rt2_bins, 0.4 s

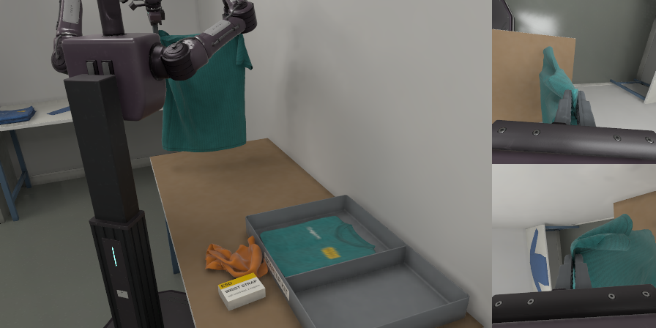R 736 -184 1469, 70 20 -68, -57 -42 -71, 3. L 524 117 1472, 27 20 -94, 75 56 34, 8. Base. Camera -1126 -867 1645, 86 31 -40, 31 -95 -5

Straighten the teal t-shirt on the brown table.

0 128 128 128 128 128 128 248 128 128 128 128 128 128 236 185 170 128
